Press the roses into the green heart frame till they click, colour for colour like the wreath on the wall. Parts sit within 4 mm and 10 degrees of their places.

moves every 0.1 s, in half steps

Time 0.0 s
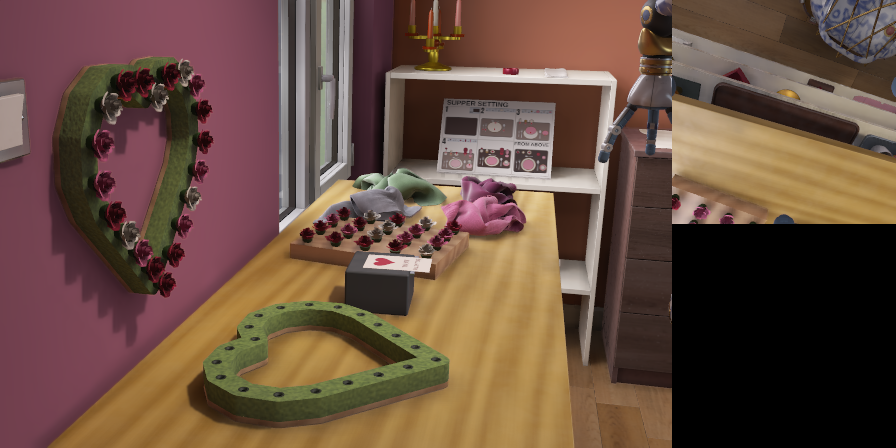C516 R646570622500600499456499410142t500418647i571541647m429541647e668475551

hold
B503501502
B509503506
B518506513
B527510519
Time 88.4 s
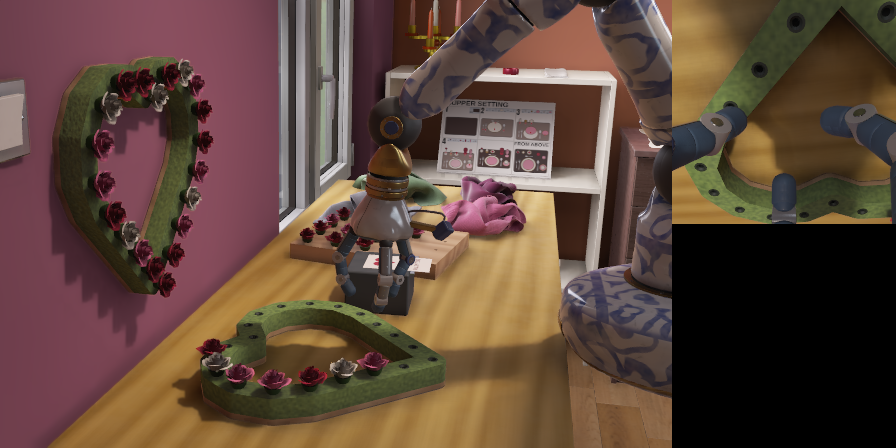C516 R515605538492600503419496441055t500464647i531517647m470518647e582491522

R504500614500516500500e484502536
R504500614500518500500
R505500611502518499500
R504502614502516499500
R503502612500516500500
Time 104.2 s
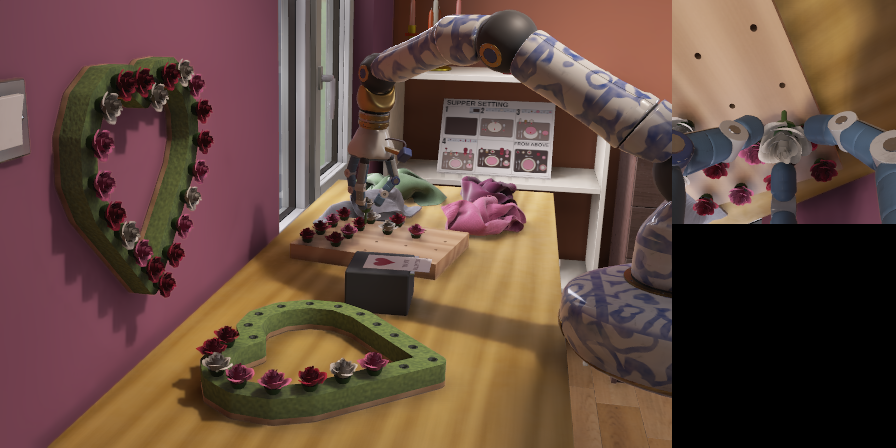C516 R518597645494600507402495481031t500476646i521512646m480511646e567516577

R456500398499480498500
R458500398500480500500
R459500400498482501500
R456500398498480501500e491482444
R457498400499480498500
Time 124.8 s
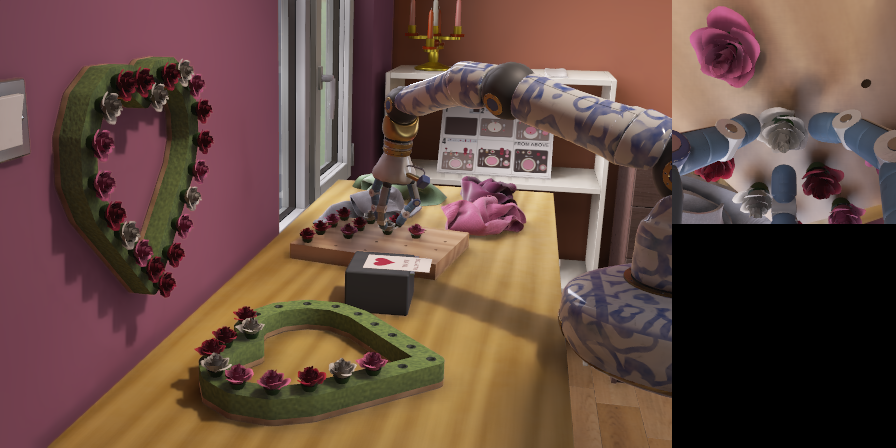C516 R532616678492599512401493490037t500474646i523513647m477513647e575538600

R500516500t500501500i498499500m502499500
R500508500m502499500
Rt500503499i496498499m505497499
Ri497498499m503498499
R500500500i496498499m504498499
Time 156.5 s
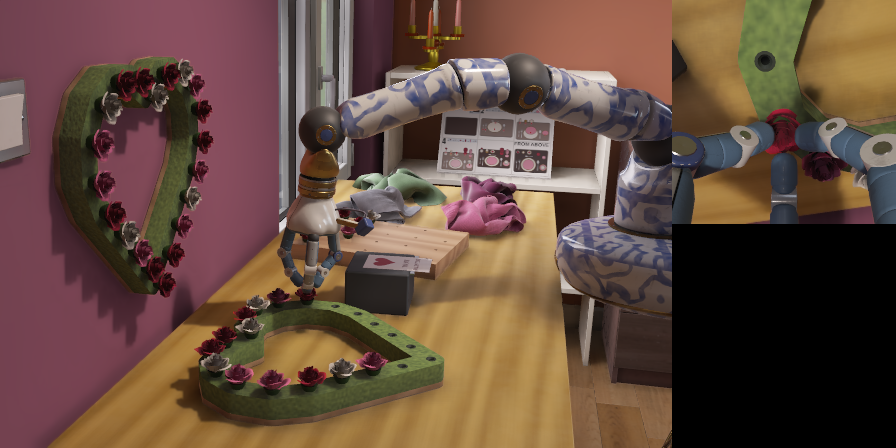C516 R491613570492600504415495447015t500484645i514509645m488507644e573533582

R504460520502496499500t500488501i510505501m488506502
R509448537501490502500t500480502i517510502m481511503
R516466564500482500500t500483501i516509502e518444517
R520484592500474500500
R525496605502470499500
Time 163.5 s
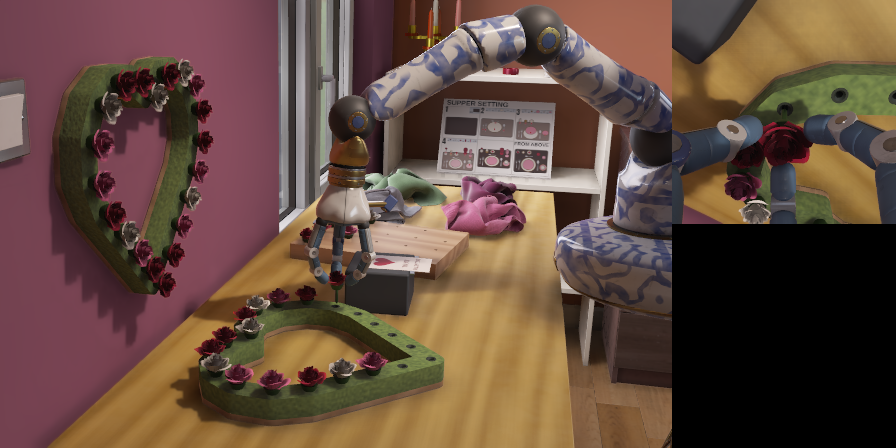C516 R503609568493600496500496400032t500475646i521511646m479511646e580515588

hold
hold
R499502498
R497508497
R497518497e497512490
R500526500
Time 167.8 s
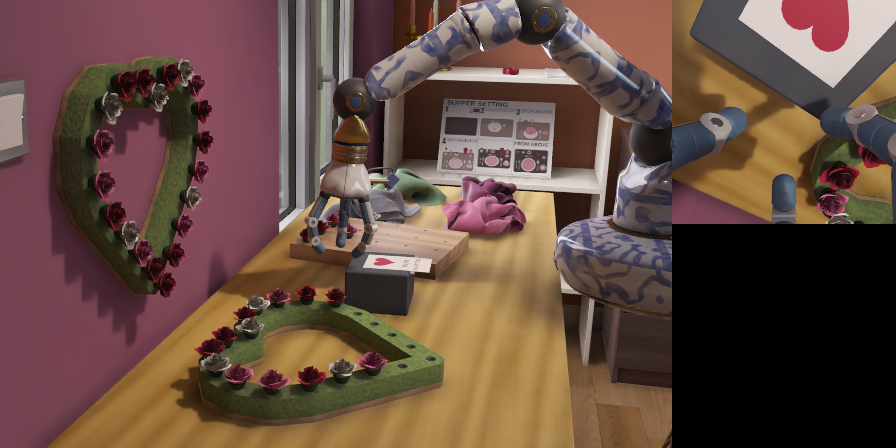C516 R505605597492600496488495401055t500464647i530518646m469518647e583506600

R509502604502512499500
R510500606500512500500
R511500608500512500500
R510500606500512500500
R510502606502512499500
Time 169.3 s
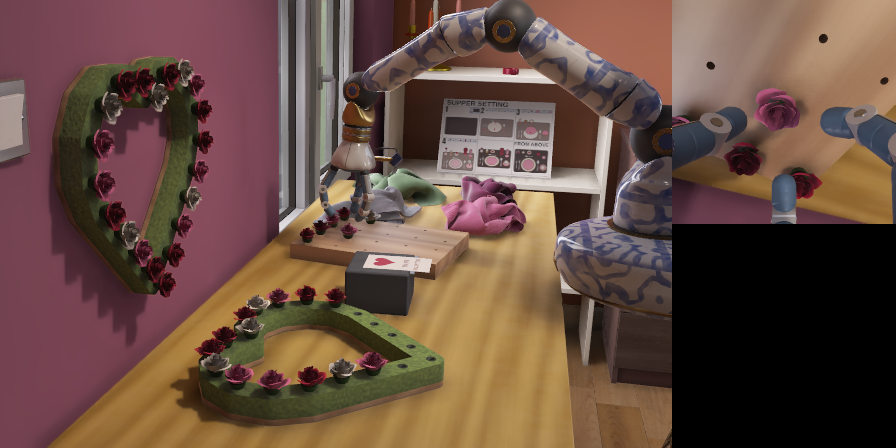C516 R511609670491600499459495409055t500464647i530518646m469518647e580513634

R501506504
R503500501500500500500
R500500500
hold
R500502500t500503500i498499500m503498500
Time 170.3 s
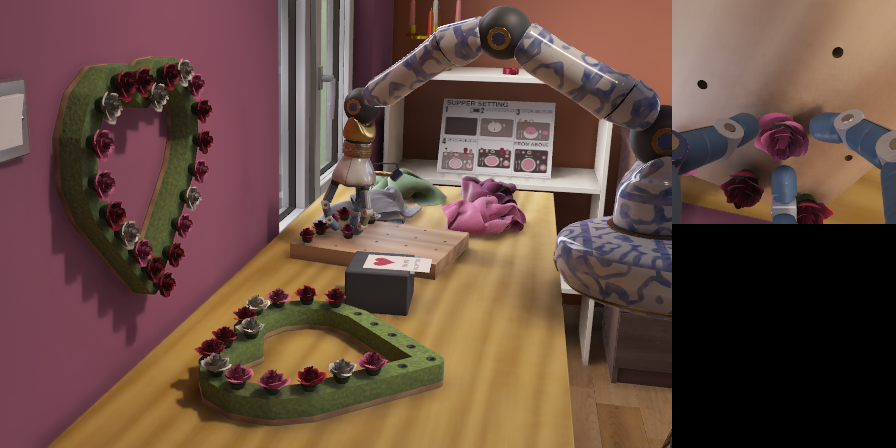C516 R512617670491600499459496409036t500474646i523513646m478513646e579516635

R500508500t500505500i496498500
Rt500501500i499499500m501499500
R500502500t500503498i495497497m505497497
R500500500t500503498i495496497m506496497
R500494500t500506498i494496498m507496497
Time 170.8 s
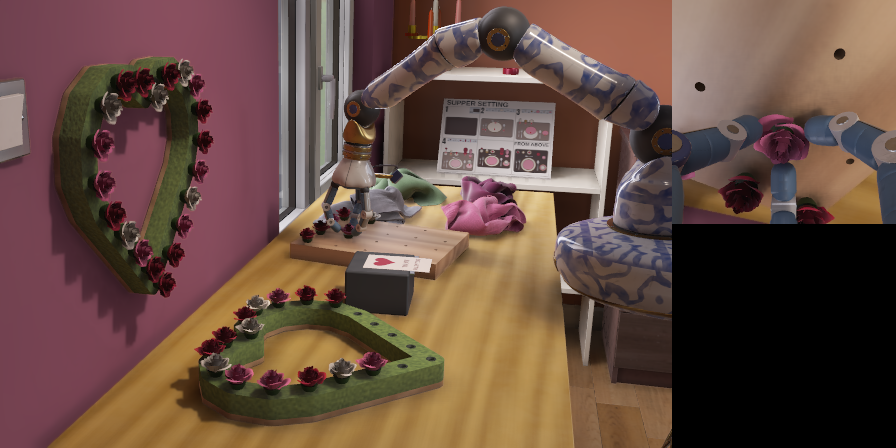C516 R512618670491600499459496409032t500475646i521512645m480511646e579516635

R500474500m506497498
R500450500
R499428496t500505499
R500416485i494496498e518464478
R500424452
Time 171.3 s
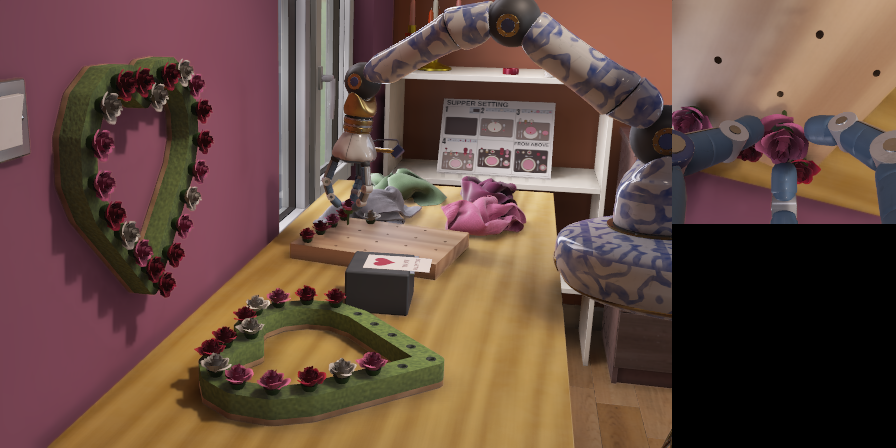C516 R512602668491600499459496409031t500476646i520512646m480511646e582510633

R500444418
R499470396
R500488385
R500498385
R502500384499502498500
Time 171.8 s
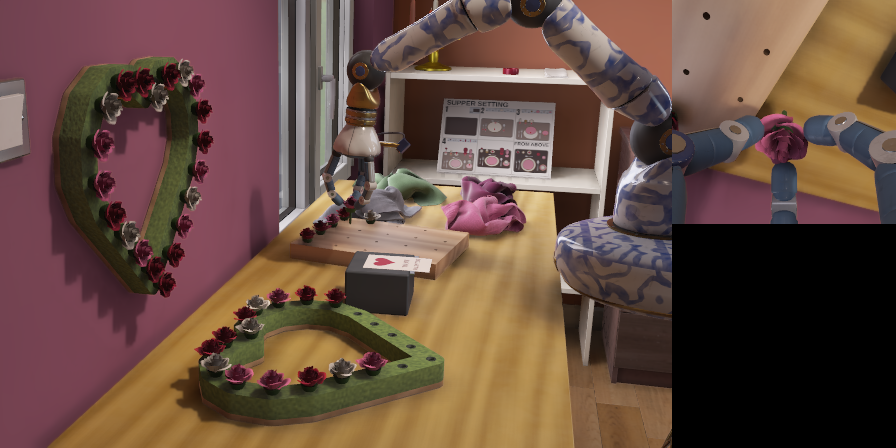C516 R512596640491600500459496409030t500477646i520512646m480511646e587501619

R501500382
R500500380
R499500381498500501500e509494443
R499500383e509498443
R500500385
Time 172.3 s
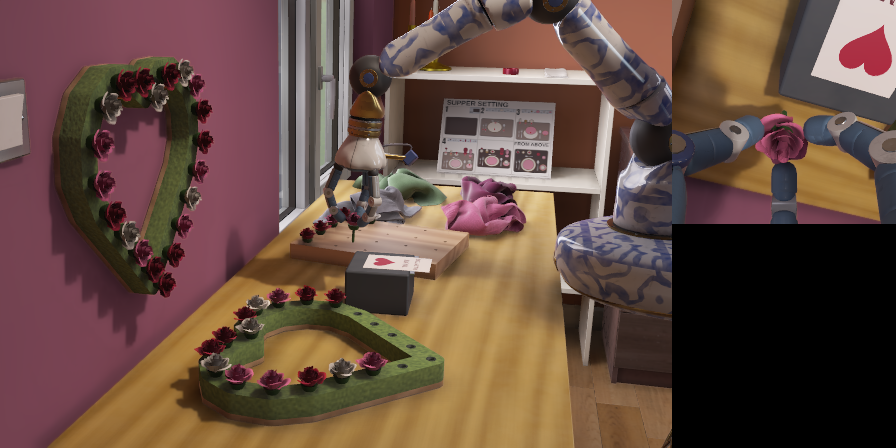C516 R512597609491600500458496409030t500477646i520512646m480511646e590499604

R502500384498502501500
R501500382
R501500382i494498498
R499500383
R500500385
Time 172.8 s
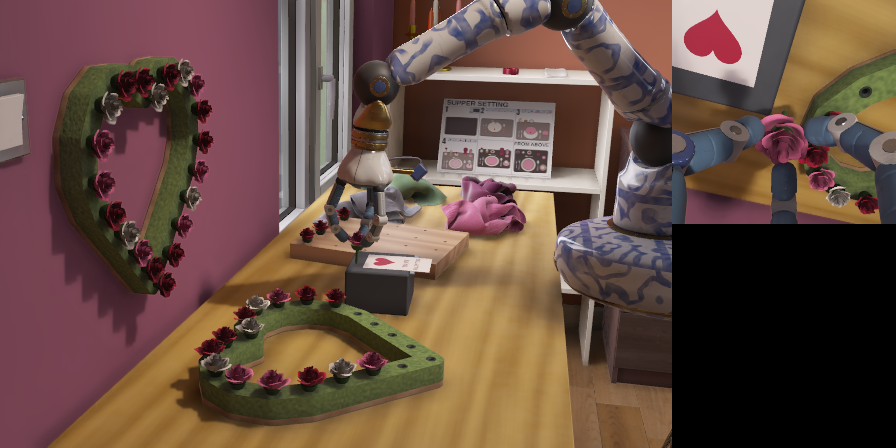C516 R512596579491600499457496410030t500477646i520512646m480511646e591501591

R500508387
R501520395498502501500e495532445
R502538426e491532457
R500552460
R500548487
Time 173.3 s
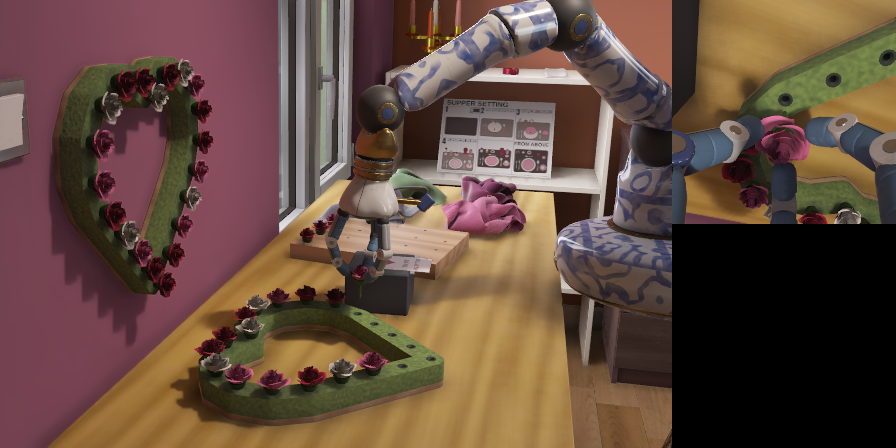C516 R512605560491600499456496410030t500477646i520513646m480511646e589508580

R499536496
R500518500500500500500i495496498
hold
hold
hold
R498502501
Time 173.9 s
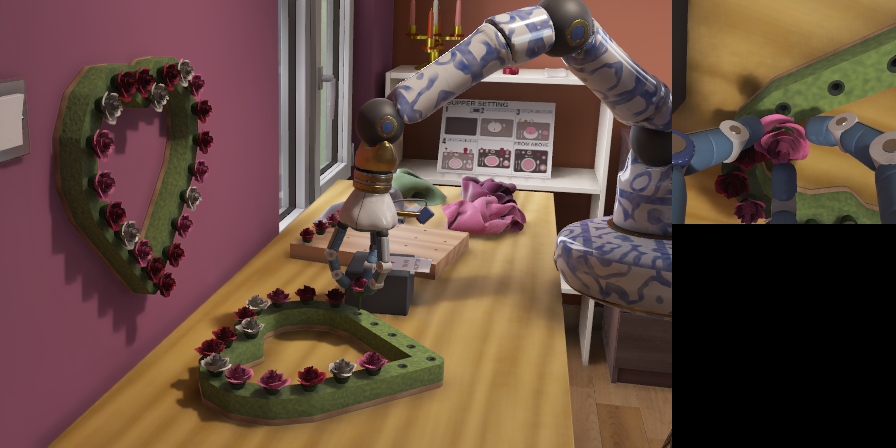C516 R512609559491600499456496410031t500476646i520513646m480512646e588510579

R499508503
R499520503
R500528500
R500520500
hold
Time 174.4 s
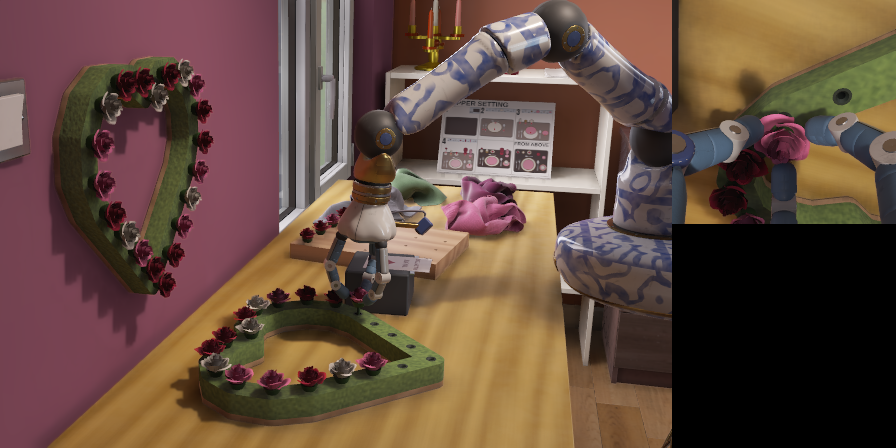C516 R512613559491600499456496410031t500476646i520513646m480512646e586513578

R501500502
hold
R500502500t500504498i496497498m505498498
R500510500t500501500i498499500m502499500
R498518501t500499500i501500500m499500500
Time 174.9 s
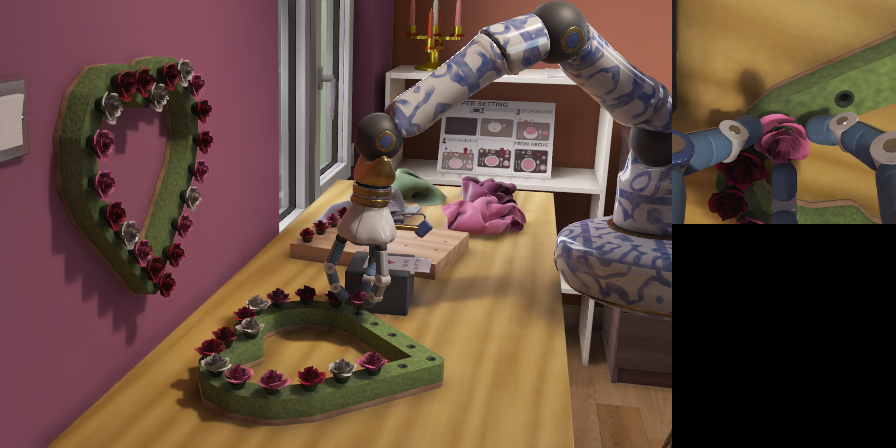C516 R512615560491600499456496410032t500476647i521513647m480512646e586513578

R498514501t500499500i501501500m499500500
R500500500t500498500i501501500m498501500
R500486500t500498500i502501500
R500478500
R500482500t500499500
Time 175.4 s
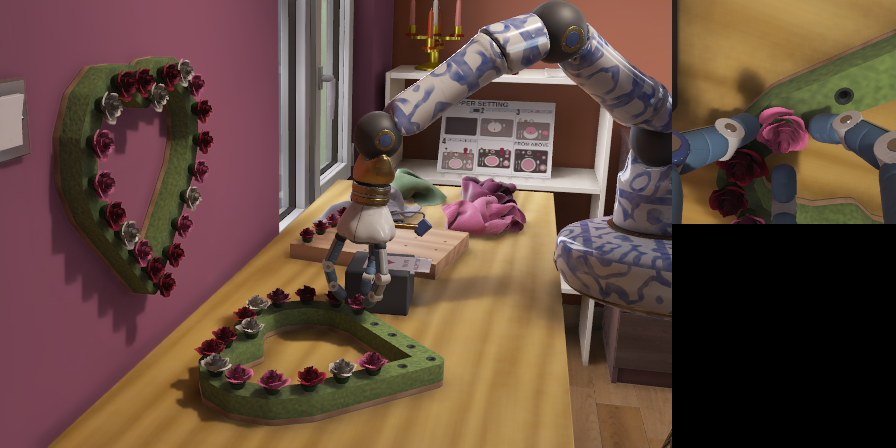C516 R511613560491600499456495410037t500473647i523514647m478513646e586513579

Rm499501500
hold
Rm499501500
Rt500503500i498498500m502498500
R500494500t500509500i493495500m507495500
R500490500t500512500i490493500m510494500
R500490500t500503499i496497499m504498499
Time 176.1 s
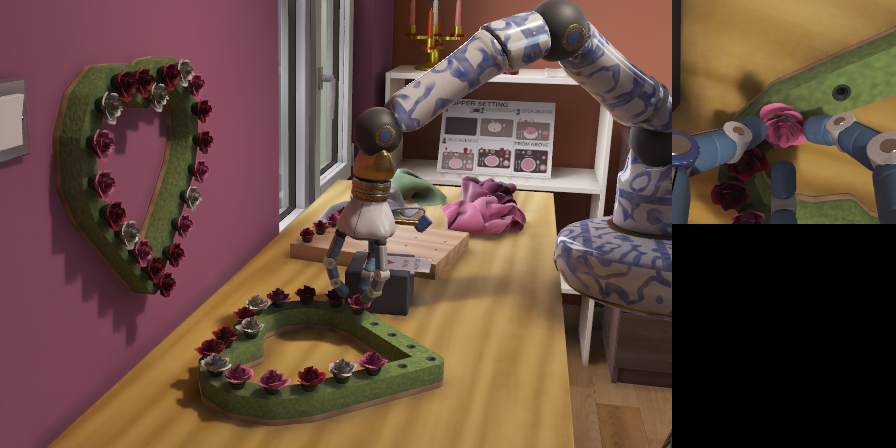C516 R512612559491600499456496410025t500480647i518510647m482510647e586512579

Rt500510495i486492493m513493493
R500508500t500503500i497498500m503498500
R500518500t500507498i492496497m507496497
R498526501t500511495i487493492m513493493
R496532501t500514492i484492490m517490488
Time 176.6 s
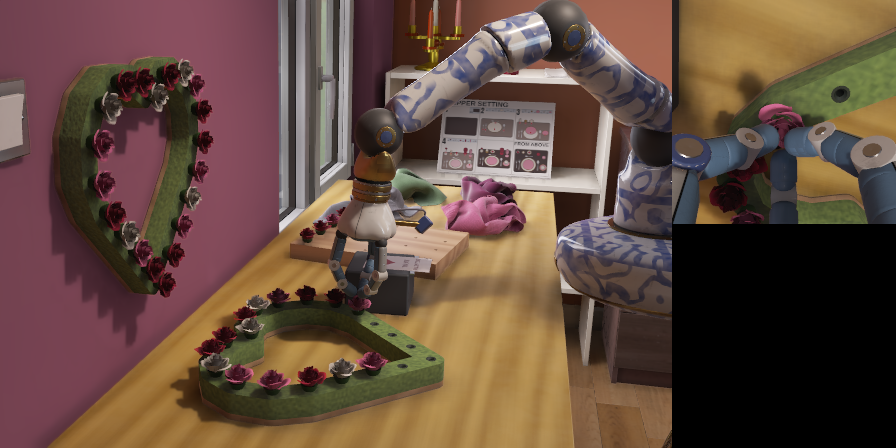C516 R512613560491600499456496410002t500489643i506504641m493504642e586513579

R495530497t500507497i494496497m507496496
Rt500501501i500501502m501500501
Rt500498502i503502503m498502502
hold
R496524495m498502502
R497504497t500493503i508506505m493505504
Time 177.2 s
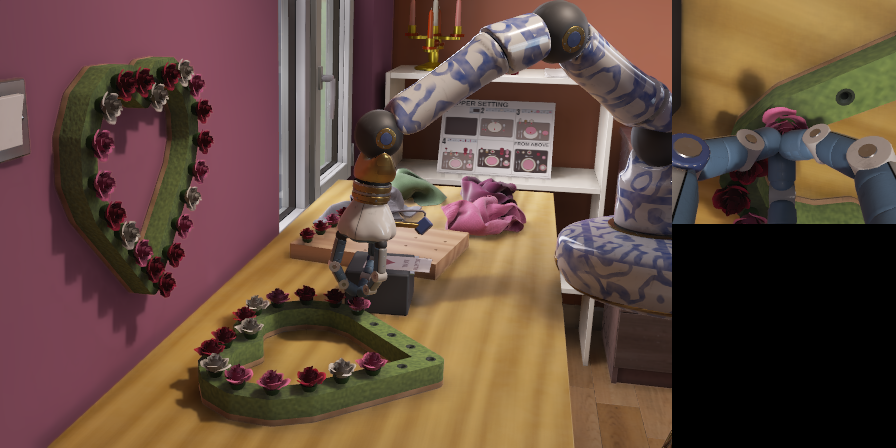C516 R512613560491600500456496410000t500489643i505502641m493503641e586513579

R497480499t500483504i518512506m484511505
R500460515t500479503i524515505m478514504
R505448536t500482502i520512503m482511503
R509466568m489507501
R508486594500498500500t500495500e509468537
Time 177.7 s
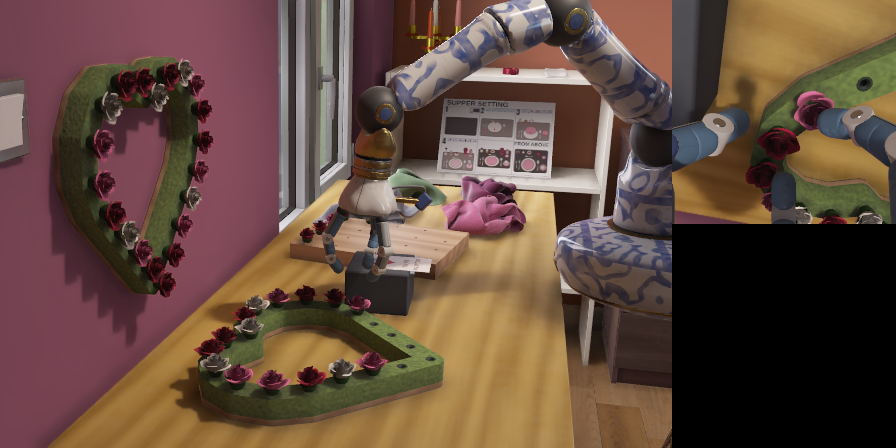C516 R512605569491600499456495410053t500465647i530517647m470517647e589507583

R511496608e507472542
R511498610
R512500612502500499500
R511502610
R511502610
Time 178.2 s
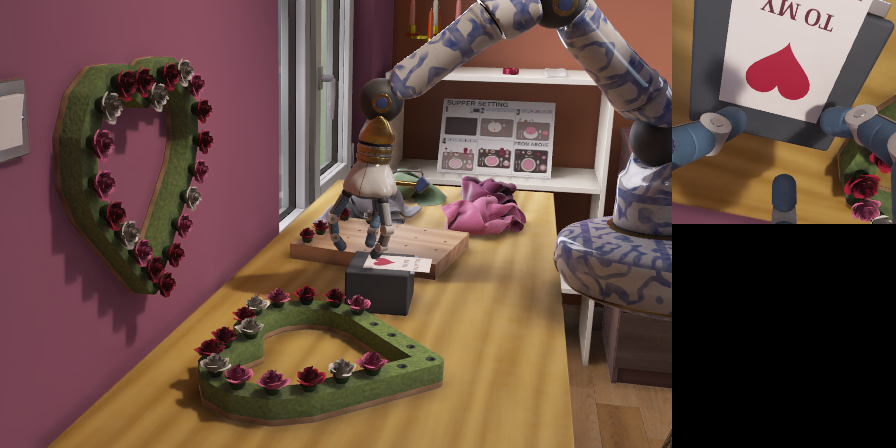C516 R515605598491600499457495410055t500464647i530518647m469518647e590500596

R511500608
R512500612
R511500610502498499500
R511500610
R511500608e495502545
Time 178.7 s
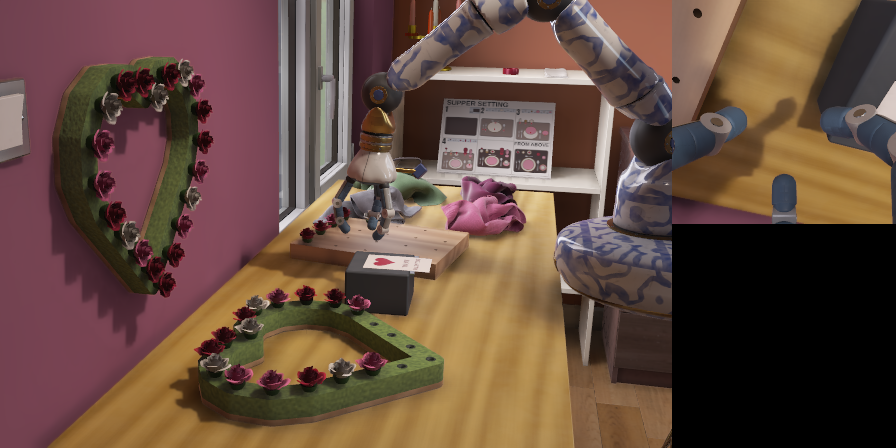C516 R518605626491600499458496409055t500464647i530518647m469518647e590498610

R511500610e495504545
R511500610e494506548
R511502610
R512502607500498500500
R513500609
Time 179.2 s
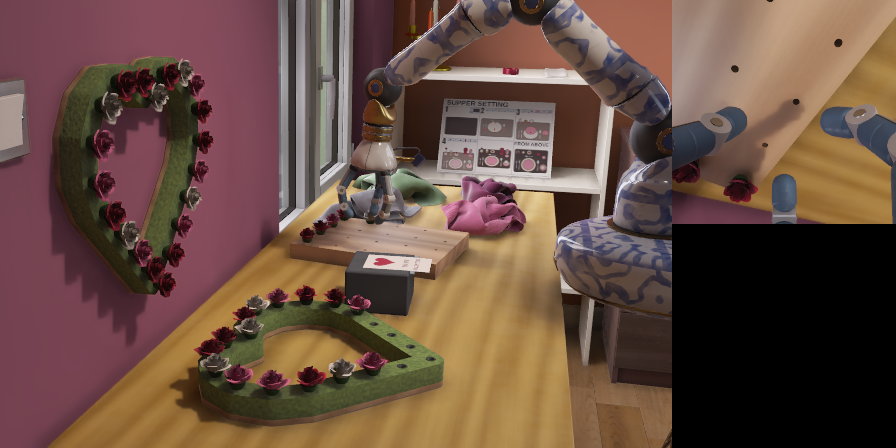C516 R520605652491600499458495409055t500464647i531518647m469518647e588500624

R512500612
R511502610502500499500
R511502608
R513500609
R512500607e494534554
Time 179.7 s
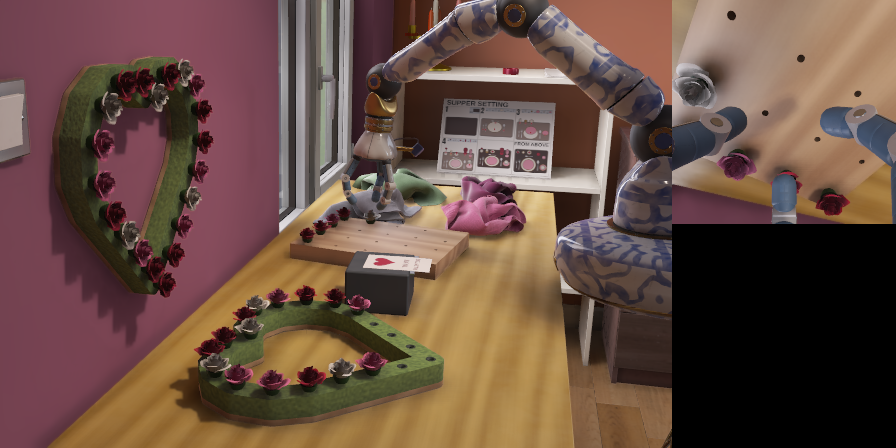C516 R524605683491600499459496409055t500464647i531518647m469518647e587506639

R511506597e492538549
R509514581500498500500
R507522555
R504526532
R500518513
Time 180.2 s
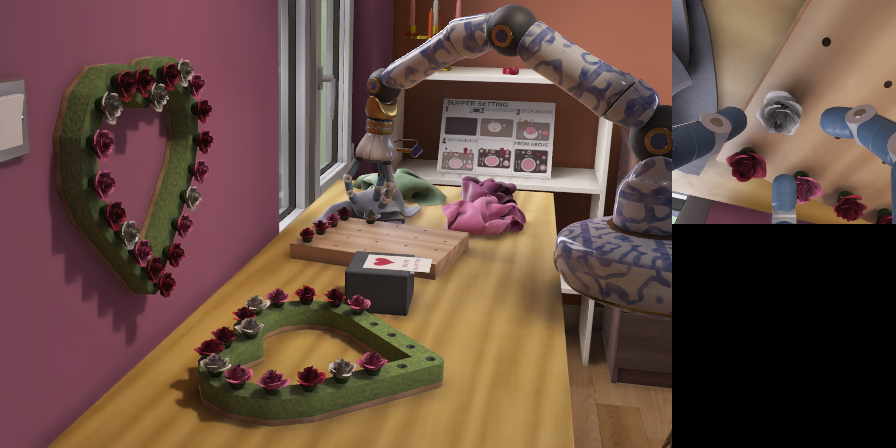C516 R525610699492600499460495409055t500464647i531518647m469518647e586515650

R499506504
hold
hold
R499516498t500503500i498498500m503498500
R500532500t500508500i493496500m507496500
R500536500t500512500i490494500m511494500
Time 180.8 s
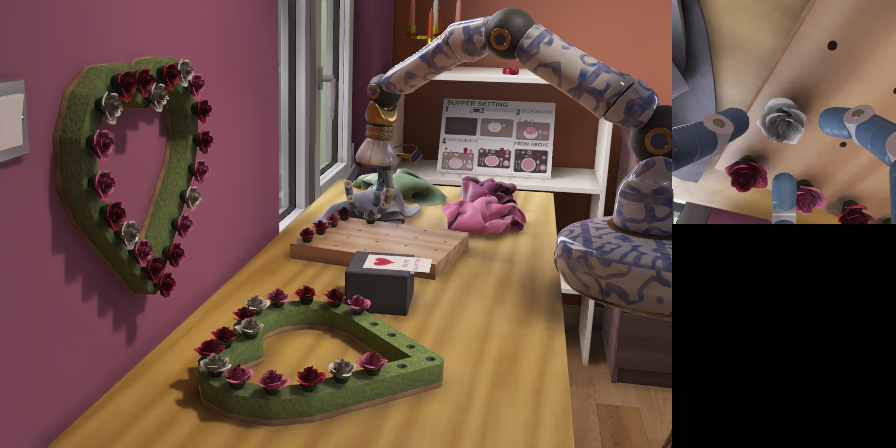C516 R525614699491600499460495409050t500467647i529516647m472517647e585517651

R500528500t500502499i497498499m503498499
R500518500t500505498i492496497m508495497
R500508500t500504500i497498500m503498500
Rt500502500i498499500m502498500
Rt500504499i495497498m505497498
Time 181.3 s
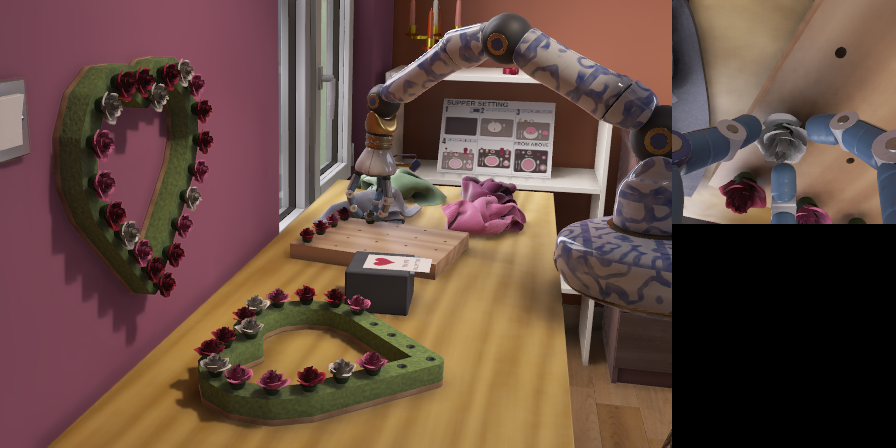C516 R525618699491600499460495409034t500475646i522512646m479512646e584519651

Rm506497497
R500494500t500505499i494497498m507497498
R500474500
R500452500
R501432497
